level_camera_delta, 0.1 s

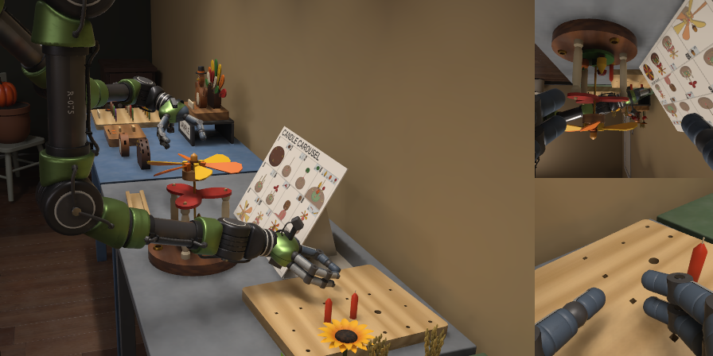R 159 608 1180, 90 36 -23, -24 -1 -97, 28, tips 0 -23 146, 12 22 147, -12 22 146. L -226 463 1716, 38 51 -77, 91 -9 40, 90, tips 0 54 145, 12 -53 146, -12 -53 146. Base. Camera 685, 1 32 95, 100 -3 0

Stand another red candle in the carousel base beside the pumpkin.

R505500483500522499500t500500500i500500500m500500500 L500500500500500500501t500501500i500500500m500500500 B500500500
